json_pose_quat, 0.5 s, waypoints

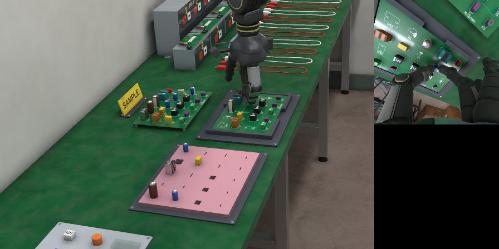R 608 -40 37, 4 -4 -100, 67 -74 6, 9, tips 0 -18 176, 30 111 167, 0 14 178, -30 111 167. Camera -110 1329 736, 50 -74 -45, -85 -52 -9
{"arm": {"position": [0.608, -0.040, 0.037], "rotation": [0.026, 0.932, 0.361, 0.012], "gripper": 0.009, "thumb": [0.000, -0.018, 0.176], "index": [0.030, 0.111, 0.167], "middle": [0.000, 0.014, 0.178], "ring": [-0.030, 0.111, 0.167]}}

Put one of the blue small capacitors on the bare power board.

{"arm": {"position": [0.608, -0.038, 0.032], "rotation": [0.021, 0.932, 0.361, 0.008], "gripper": 0.000, "thumb": [0.000, -0.015, 0.174], "middle": [0.000, 0.010, 0.177], "ring": [-0.030, 0.112, 0.167]}}
